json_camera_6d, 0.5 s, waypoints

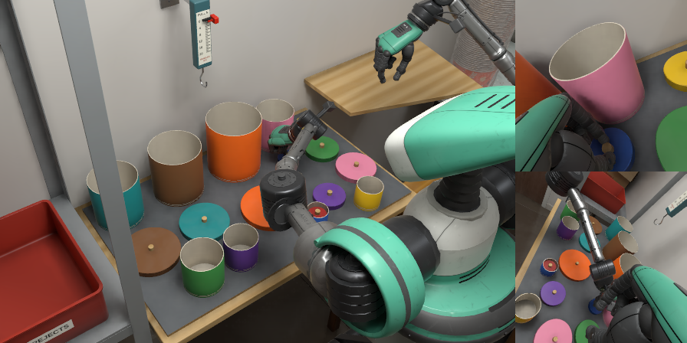R 324 -232 1372, -2 73 68, -94 21 -25, 11, tips 15 28 125, 15 65 125, 6 44 74, -10 40 66, -22 39 60. L 87 -54 1630, 9 63 77, 76 46 -46, 4, tips 15 -31 124, 16 -56 126, 6 -43 74, -10 -40 65, -21 -39 59. Base. Camera 1111, 3 -73 -68
{"right": {"position": [0.324, -0.232, 1.372], "rotation": [0.331, 0.647, -0.687, -0.943, 0.213, -0.254], "gripper": 0.011, "thumb": [0.015, 0.028, 0.125], "index": [0.015, 0.065, 0.125], "middle": [0.006, 0.044, 0.074], "ring": [-0.010, 0.040, 0.066], "little": [-0.022, 0.039, 0.060]}, "left": {"position": [0.087, -0.054, 1.630], "rotation": [0.647, -0.628, 0.433, 0.757, 0.460, -0.465], "gripper": 0.004, "thumb": [0.015, -0.031, 0.124], "index": [0.016, -0.056, 0.126], "middle": [0.006, -0.043, 0.074], "ring": [-0.010, -0.040, 0.065], "little": [-0.021, -0.039, 0.059]}, "base": [0.000, 0.000, 0.000]}

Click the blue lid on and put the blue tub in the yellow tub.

{"right": {"position": [0.324, -0.232, 1.372], "rotation": [0.332, 0.647, -0.687, -0.943, 0.213, -0.254], "gripper": 0.011, "thumb": [0.015, 0.029, 0.125], "index": [0.015, 0.065, 0.126], "middle": [0.006, 0.043, 0.074], "ring": [-0.010, 0.040, 0.066], "little": [-0.021, 0.039, 0.060]}, "left": {"position": [0.095, -0.067, 1.589], "rotation": [0.676, -0.609, 0.414, 0.730, 0.479, -0.487], "gripper": 0.000, "thumb": [0.016, -0.040, 0.122], "index": [0.018, -0.047, 0.122], "middle": [0.006, -0.044, 0.067], "ring": [-0.010, -0.040, 0.061], "little": [-0.021, -0.040, 0.054]}, "base": [0.000, 0.000, 0.000]}
